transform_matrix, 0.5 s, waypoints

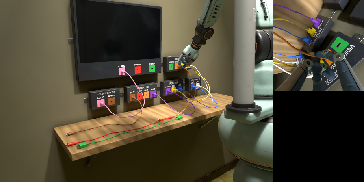R 510 -159 1037, 58 0 -81, 81 0 58, 14, tips 0 28 102, 8 -2 141, -8 -2 141. Base. Camera -368 763 1171, 81 -54 -22, -56 -83 -1
matrix: 0.006 0.811 0.585 0.510 1.000 -0.004 -0.004 -0.159 -0.001 0.585 -0.811 1.037; gripper: 0.014; thumb: 0.000 0.028 0.102; index: 0.008 -0.002 0.141; middle: -0.008 -0.002 0.141
base: 0.000 0.000 0.000

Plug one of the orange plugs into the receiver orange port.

matrix: 0.005 0.811 0.584 0.515 1.000 -0.004 -0.004 -0.157 -0.001 0.585 -0.811 1.036; gripper: 0.015; thumb: 0.000 0.029 0.102; index: -0.008 -0.002 0.132; middle: 0.009 -0.003 0.131
